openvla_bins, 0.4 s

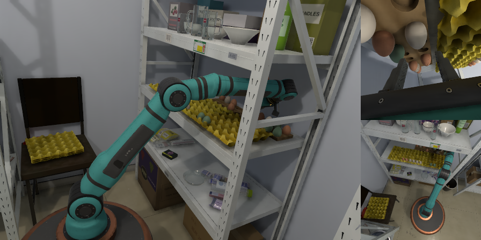R 405 -59 1328, -41 37 83, -87 10 -48, 53. Base. Camera 1410, 10 -91 -39

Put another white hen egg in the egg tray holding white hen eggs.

126 139 133 128 128 127 123 128 128 128
